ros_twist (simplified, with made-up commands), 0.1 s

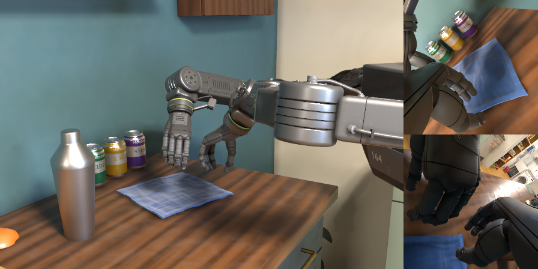R 489 -293 114, 10 1 -100, 20 98 3, 27, tips 12 20 104, 18 59 105, 3 59 105, -10 60 102, -23 61 92. L 401 -275 101, 2 -2 -100, -66 75 -3, 27, tips 12 -20 104, 18 -59 105, 3 -59 105, -10 -60 102, -23 -62 92. Camera 648 702 444, -20 -95 -25, -98 21 -2

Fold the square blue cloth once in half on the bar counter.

right_twist: {linear: {x: 0.060, y: 0.062, z: -0.107}, angular: {x: -0.03, y: -0.02, z: 0.69}}
right_gripper: {position: 0.027}
right_thumb: {thumb_x: 0.000, thumb_y: 0.000, thumb_z: 0.000}
right_index: {index_x: 0.000, index_y: 0.000, index_z: 0.000}
right_middle: {middle_x: 0.000, middle_y: 0.000, middle_z: 0.000}
right_ring: {ring_x: 0.000, ring_y: 0.000, ring_z: 0.000}
right_little: {little_x: 0.000, little_y: 0.000, little_z: 0.000}
left_twist: {linear: {x: -0.027, y: -0.087, z: -0.084}, angular: {x: -0.01, y: -0.01, z: -0.41}}
left_gripper: {position: 0.026}
left_thumb: {thumb_x: 0.000, thumb_y: 0.000, thumb_z: 0.000}
left_index: {index_x: 0.000, index_y: 0.000, index_z: 0.000}
left_middle: {middle_x: 0.000, middle_y: 0.000, middle_z: 0.000}
left_ring: {ring_x: 0.000, ring_y: 0.000, ring_z: 0.000}
left_little: {little_x: 0.000, little_y: 0.000, little_z: 0.000}
